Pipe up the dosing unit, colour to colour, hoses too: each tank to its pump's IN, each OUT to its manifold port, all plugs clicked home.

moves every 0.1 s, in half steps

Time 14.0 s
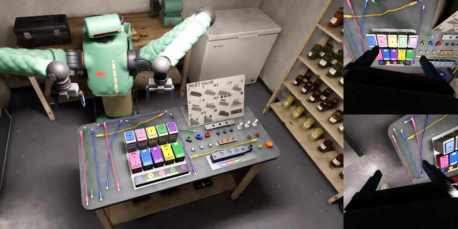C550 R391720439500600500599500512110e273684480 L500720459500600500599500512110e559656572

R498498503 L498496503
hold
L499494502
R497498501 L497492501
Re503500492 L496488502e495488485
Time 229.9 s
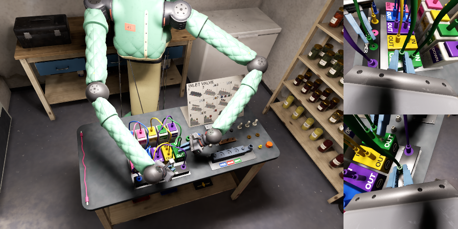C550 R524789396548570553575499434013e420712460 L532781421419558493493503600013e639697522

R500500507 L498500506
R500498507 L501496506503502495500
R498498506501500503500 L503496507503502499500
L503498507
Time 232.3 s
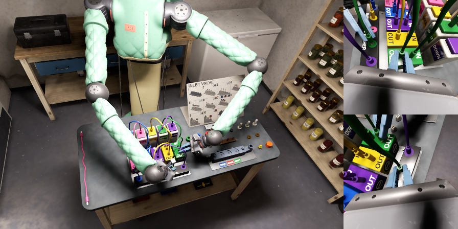C550 R525790397546571554575501434013e419712459 L533784422419558495494501600013e639698522

hold
R498504503498502499500
hold
hold
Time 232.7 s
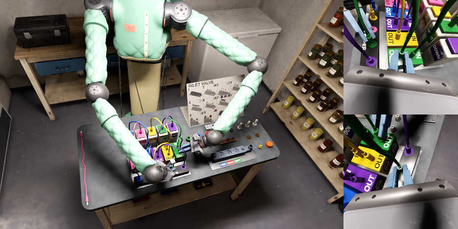C550 R524790397547570554575501434013e419713460 L533784422419558495494501600013e639698521

hold
L497506501
L497500501499500497510
L497500501499500497508
hold
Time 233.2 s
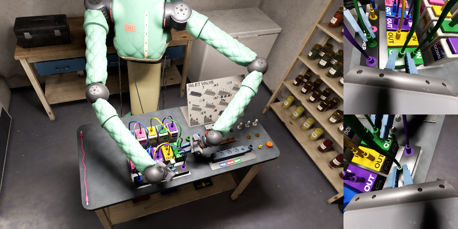C550 R524790397547570554575501434013e419713460 L533784422419559495494501600023e639698521

hold
hold
L499492502
L499488502
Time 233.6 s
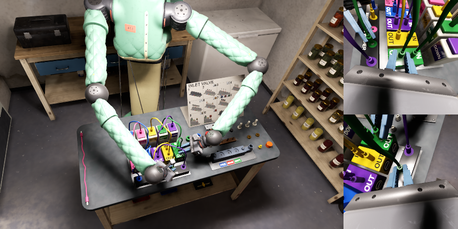C550 R524790397547570554575501434013e418713460 L533784421420559495494501600021e639697521

L499490502500498500479
hold
hold
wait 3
R499512504 L497504501
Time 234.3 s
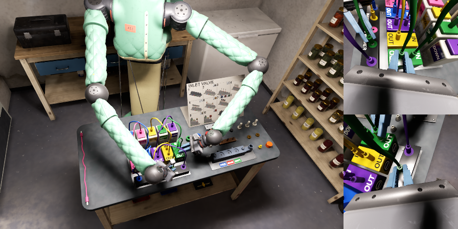C550 R524790397547570554575501434013e418713460 L533783422420559495494501600013e640697521

R498520503 L497514501
R498526503 L497520501
R498526503 L497526501
R499530504 L497532501
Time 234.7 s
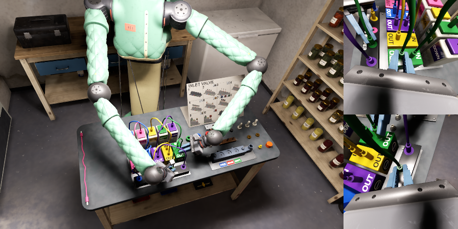C550 R524791397547570554575500434013e421714461 L533783422419558494494501600013e639698521

R499534504 L497536501501500496500
R499538504498500503500 L497540501
R499536504 L496542502
R499536504 L496546502
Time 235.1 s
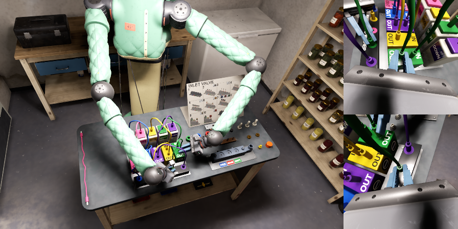C550 R524793397548569554575500434013e425715462 L533784422418556495494501600013e638700521

R499540504 L496548502
hold
R498538503 L497538501
R498522503 L497524501
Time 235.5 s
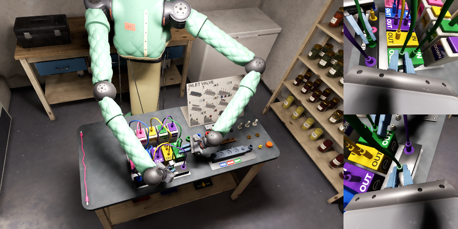C550 R524793397548568555575500434013e428715462 L533785422418556495494501600013e638701520

R498506503 L497508501
R498498503 L497500501
R498492503 L497496501
L499494502
